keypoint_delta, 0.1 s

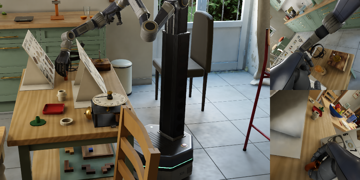R -422 736 2139, 0 100 0, -21 0 -98, 18, tips 15 25 125, 21 60 125, 4 56 126, -12 51 122, -27 53 109. L -130 455 2252, 0 100 1, 92 0 -38, 26, tips 16 -18 106, 16 -76 107, 6 -43 74, -10 -40 66, -21 -39 60. Base. Camera 1576, 0 36 93, 100 -1 0

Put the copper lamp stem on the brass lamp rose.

R500489501497500483505500517t501515497i500495498m500498498r500502500l500503500 L500500500504500498496500502t500500501i501500501m500499499r500500500l500500500 B500500500
